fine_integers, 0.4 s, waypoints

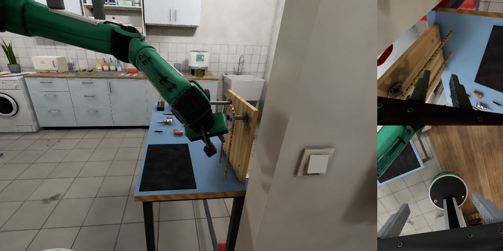R 500 33 1404, 0 0 -100, 0 -100 0, 110. L 770 201 1073, 36 60 -72, -92 10 -38, 34. Camera 724 -326 1350, -7 91 -40, 100 9 3
49975,3284,140355,31407,-2,-29,11000,76966,20082,107311,-17094,16573,2230,3450

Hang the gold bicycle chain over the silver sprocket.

49978,3311,140357,31402,0,-7,11000,73236,19476,116903,-17126,16514,2375,3450
